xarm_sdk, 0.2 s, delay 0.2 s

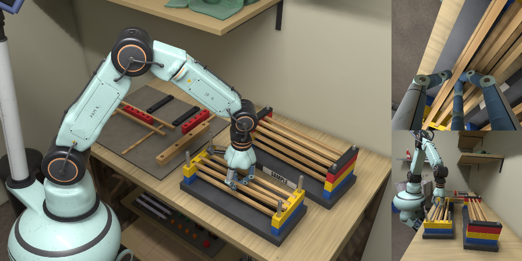R 320 -340 105, -6 1 -100, 100 1 -6, 10, tips 0 -19 147, 11 6 145, -3 6 145. Base. Camera -426 -884 1033, 57 55 -61, 67 -74 -4
arm.set_servo_cartesian([320.2, -339.8, 105.3, -176.8, -0.6, 90.8])
arm.set_gripper_position(60)
arm.move_thumb(0.0, -19.3, 147.0)
arm.move_index(11.3, 6.2, 144.9)
arm.move_middle(-2.8, 6.2, 145.1)
base.move(0.0, 0.0, 0.0)

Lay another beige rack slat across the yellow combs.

arm.set_servo_cartesian([319.3, -340.2, 103.7, -176.9, -0.7, 90.7])
arm.set_gripper_position(102)
arm.move_thumb(0.0, -23.3, 147.0)
arm.move_index(14.2, 7.5, 144.7)
arm.move_middle(-6.8, 7.9, 145.0)
base.move(-0.1, 0.0, 0.0)
